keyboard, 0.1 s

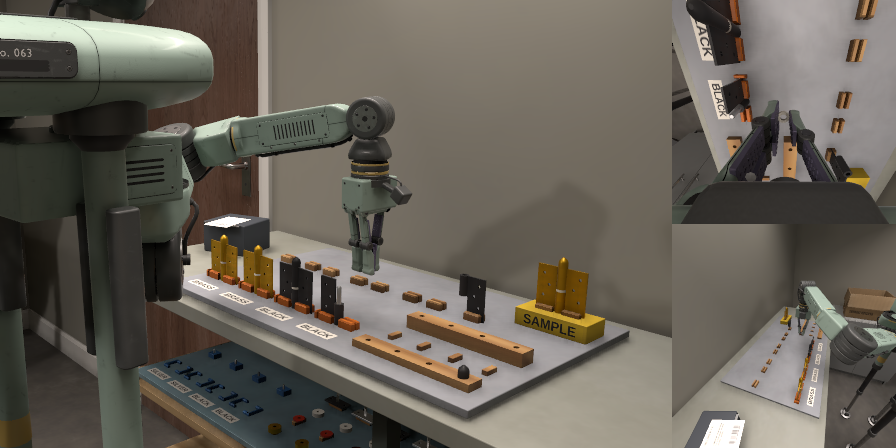R 60 315 1183, 1 100 1, 73 -1 68, 12. Base. Camera 425, 0 21 98, 100 -2 0

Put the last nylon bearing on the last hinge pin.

> a12 r2 s14 x12
